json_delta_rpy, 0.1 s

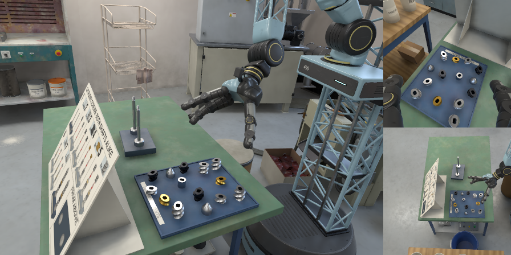R 688 305 189, 61 45 -66, 60 -80 2, 152, tips 0 -93 176, 30 125 157, 0 90 178, -30 125 157. Camera 948 927 532, -24 -86 -46, -97 24 6

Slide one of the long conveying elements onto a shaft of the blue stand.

{"arm": {"position": {"x": -2.9, "y": -0.2, "z": -1.5}, "rotation": {"roll": 0.4, "pitch": 0.1, "yaw": 0.1}}}
